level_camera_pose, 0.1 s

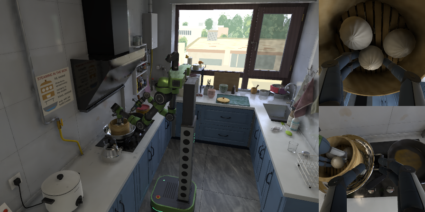R -303 941 2149, -65 74 17, 25 -1 97, 30, tips 0 -24 146, 12 23 146, -12 23 146. L -399 1043 2012, 9 100 -2, 18 0 98, 50, tips 0 33 145, 12 -35 147, -12 -33 146. Base. Camera 1437, 0 38 92, 100 0 0
R424735787435574517525499597030t500500500i500500500m500500500 L400761753509600498518500598050t500500500i500500500m500500500 B500500500

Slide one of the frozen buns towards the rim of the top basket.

R424735787435574517525499597029 L403760752509600498525499597035t500492498i500509499m500507499
